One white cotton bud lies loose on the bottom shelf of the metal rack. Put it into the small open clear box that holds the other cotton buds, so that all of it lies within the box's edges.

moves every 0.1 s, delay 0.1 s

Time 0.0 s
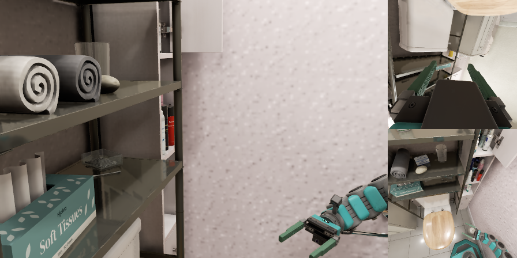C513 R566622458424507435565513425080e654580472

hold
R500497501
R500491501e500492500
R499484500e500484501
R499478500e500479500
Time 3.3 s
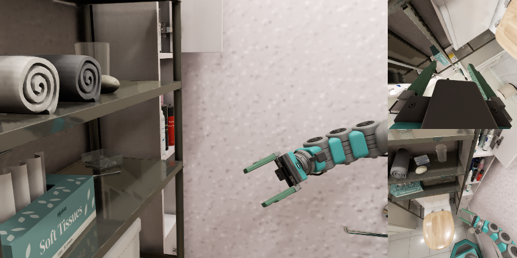C513 R538581458418519445544582462080e648549472

R478489501517500508500e488494498
R478489501517500508500e487494498
R479488500516499508500
R479489500516499507500
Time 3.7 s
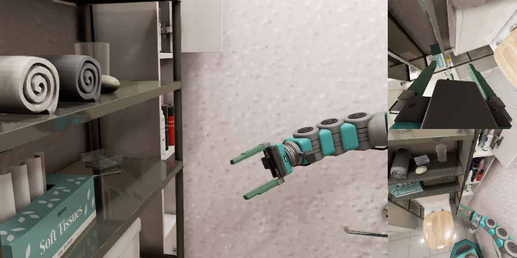C513 R528576458417523449534593486080e642546471

R479489501517499507460
R479488500517499507460
R479489500516498507460
R478489500516498507500
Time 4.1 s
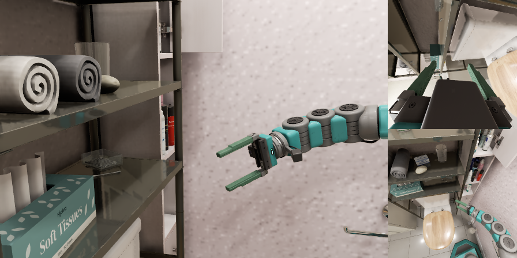C513 R518571457416527454524596512079e635543469

R478489501517498507460
R478490501517498506460
R478489501517498506464
R478489501517498506500
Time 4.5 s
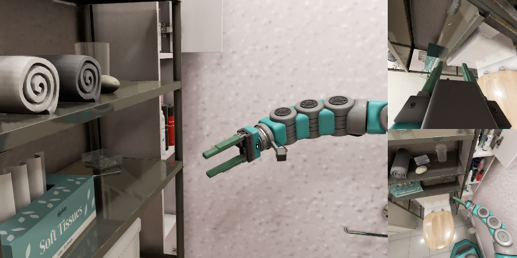C513 R508566458415531458514591538043e626541467

R478491501516497506500
R478490501517497506500
R478490501517497505500
R478490500517496505500
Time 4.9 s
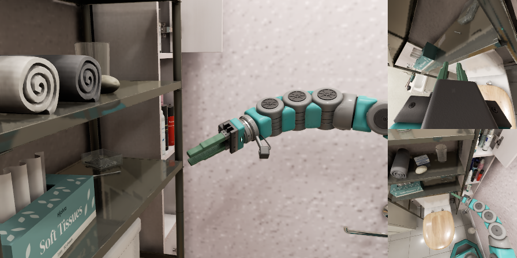C513 R498562458414535462505579561020e617539465

R477492501517496505500
R477492501516496505500
R477491500516496505500
R476493500517496505500
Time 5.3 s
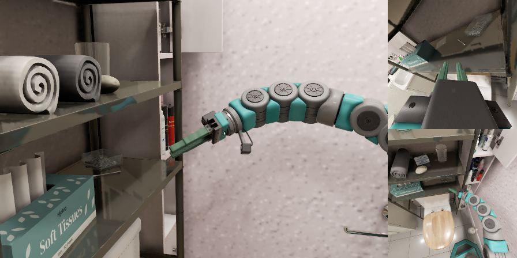C513 R487559458414539466496560580020e607539463

R476494501517496505500
R477495500517495504500
R476496500517495504500
R474497501516495504500
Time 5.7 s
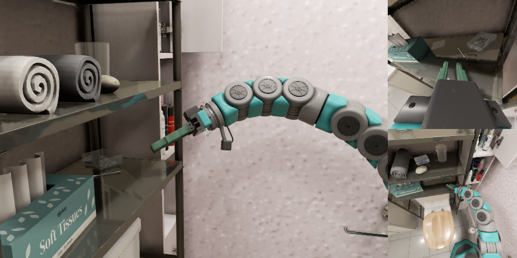C513 R476557457414542471487536592020e595540462

R474498501516495503500
R472502502517495503500
R472505500516494503500
R477508500512495502500
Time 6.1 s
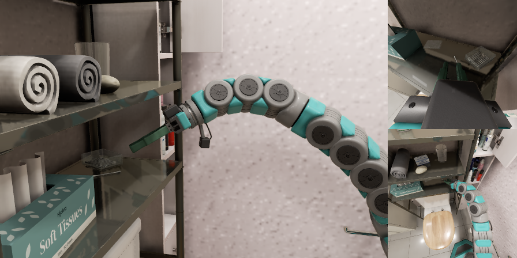C513 R463557457415546475478510597020e581545464

R485505501507497502500
R493501501503499502500e491508503
Re497505502
R501499501
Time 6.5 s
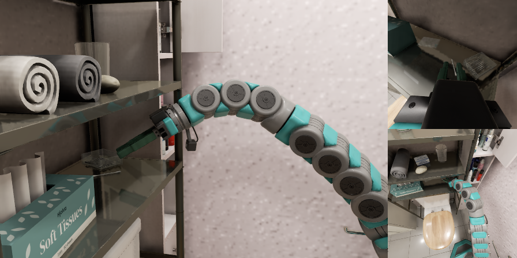C513 R457560457415547477474500596020e573551466

R501499500
hold
hold
R502498501
hold
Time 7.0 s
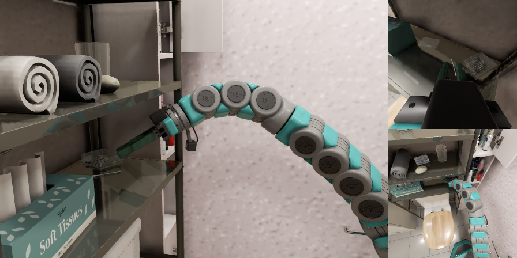C513 R457560457415547477474500596020e573551466

hold
hold
R497501500
R492504499501500499500
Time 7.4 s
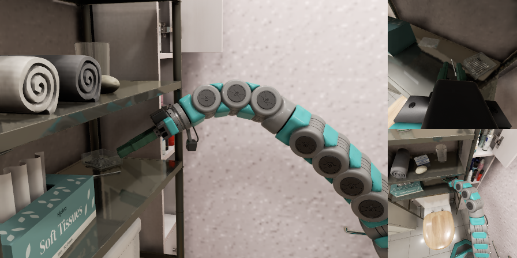C513 R457559457415546477474500597020e573551466

R485509498501501498500
R480513497
R482516497500500499500
R487516499500500499500
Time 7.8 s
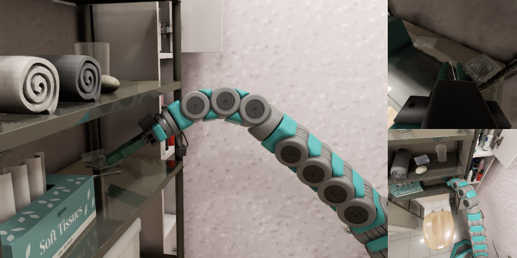C513 R450564456416549478475500597020e565557468

R493513499
R498508499
R501505500
R501504501
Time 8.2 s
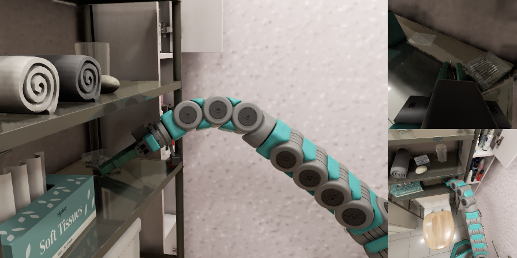C513 R447570456416549478475500597020e561560468

hold
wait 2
R501500500500500500480
hold
hold
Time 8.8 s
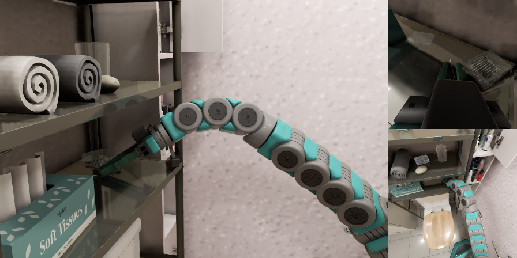C513 R447571456416549478475500597020e562560467

hold
hold
hold
hold
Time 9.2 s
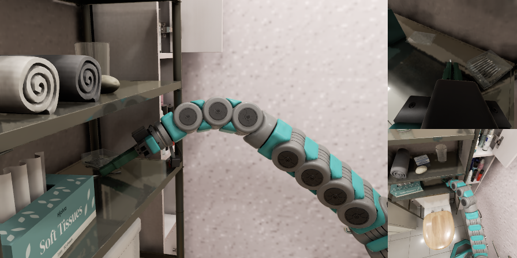C513 R447571456416549478475500597002e562560467

hold
hold
hold
R501493502500501500500
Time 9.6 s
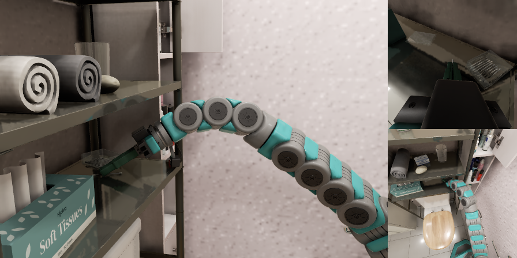C513 R447571456416549478475500597001e562560467

R500485505500503501500
R497477512499506504500
R494474519498511507500
R491479524498515507500
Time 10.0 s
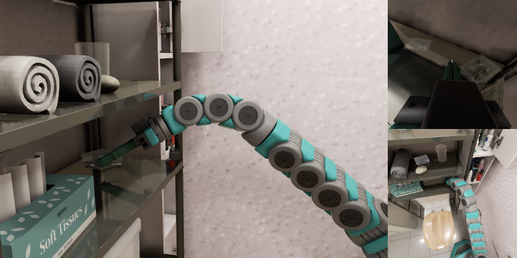C513 R445564460413546484482500598001e561560468

R490487528499517506500
R489494530499517504500
R491496528499516504500
R493499523499513503500
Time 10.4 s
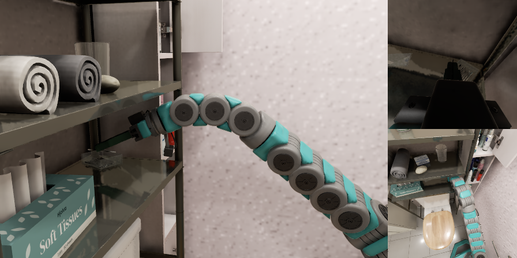C513 R440559472408539505506502600001e559561465

R496500515500509502500
R498500508500505501500
hold
R501499501
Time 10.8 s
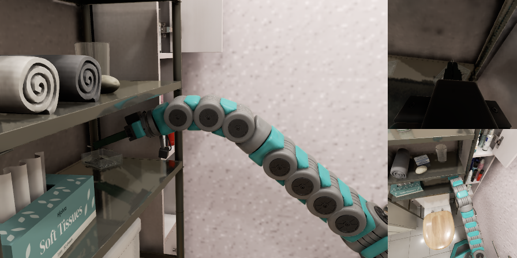C513 R438559477408537515517503598001e556564464

hold
hold
R501502500500500499500
R501507500500500498500
R501512500499500496500
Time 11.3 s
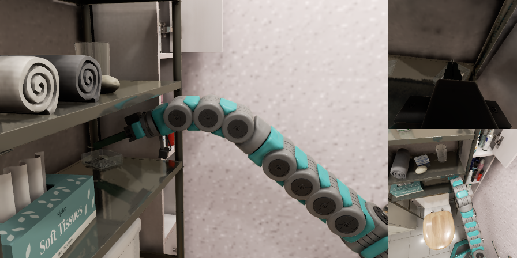C513 R438561477409538515518503598001e555564464

R502515500499500494500
R501514501499500495500
R501508501499500497510
R501505501499500498508
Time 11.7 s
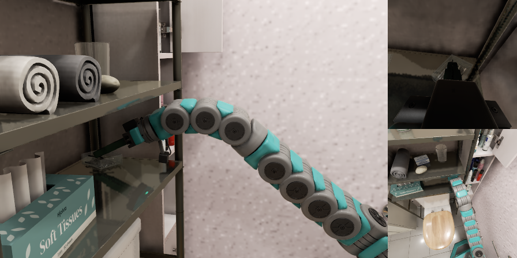C513 R438566477412544515518503598001e553566464

R501503500
hold
hold
hold
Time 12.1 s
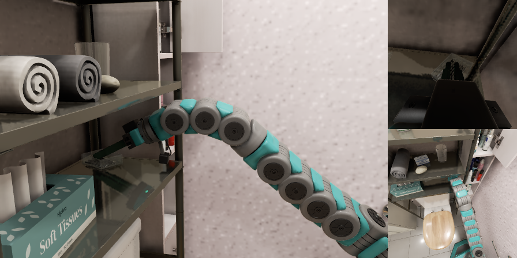C513 R438567477412545515518503598008e552567464

hold
hold
R503497500
R505494500
R512488499
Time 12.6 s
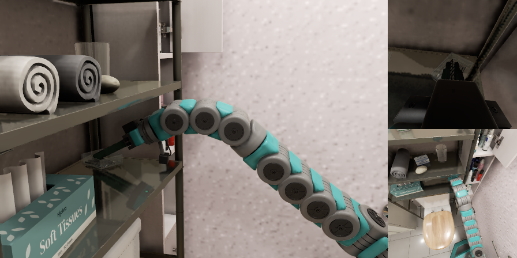C513 R438567477412546514518503598008e552567464

R518483497500500500540
R523483496500500500540
R524488496500500500540e528478491
R525492497500500500540e528480490
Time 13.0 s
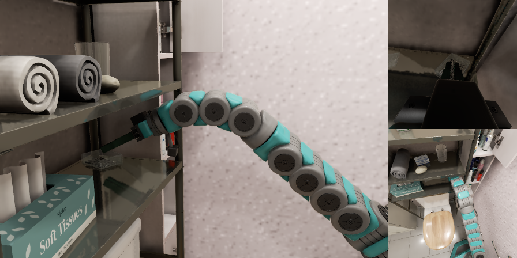C513 R445561476412545514518503598008e560559462

R527494497500500500540
R532493494500500500540
R536493494500500499535
R539494494500500499500
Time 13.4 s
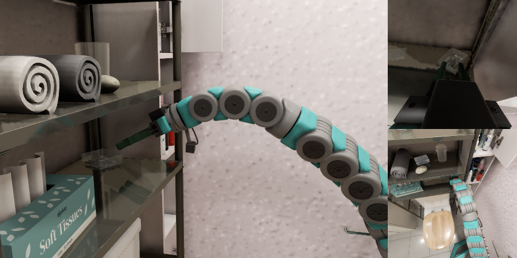C513 R457558474412545515518503598034e576549455

R539494494
R531495495
R519497497
R509498500
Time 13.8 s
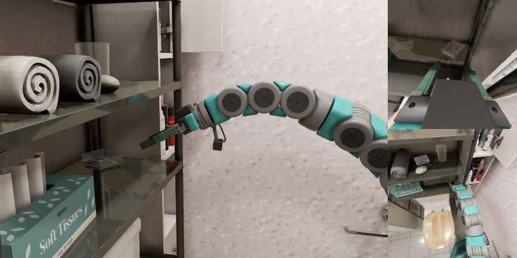C513 R473556471412545514518503598060e592541447

R503500502
hold
hold
hold
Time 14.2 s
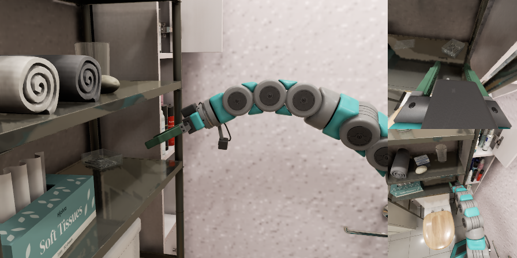C513 R475556471412545515518503598060e594541447

hold
hold
hold
hold
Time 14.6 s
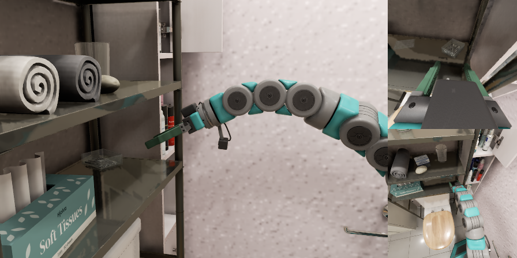C513 R475556471412546515518503598060e594541447

hold
hold
hold
hold
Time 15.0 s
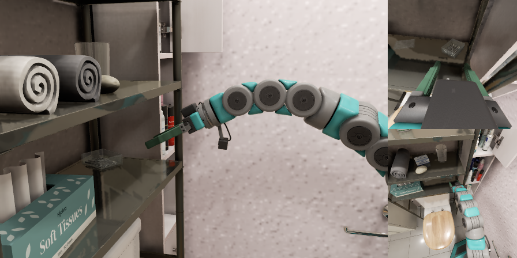C513 R475556471412546515518503598060e594541447

done
